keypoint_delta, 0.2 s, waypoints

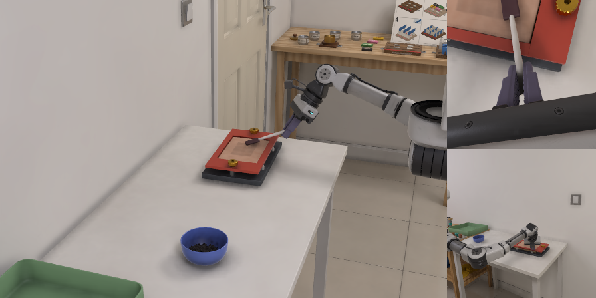R 197 750 1815, -56 83 -8, -15 0 99, 8. Base. Camera 825, 0 41 91, 100 0 0

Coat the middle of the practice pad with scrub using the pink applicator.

R493499482503503508505503494 B500500500
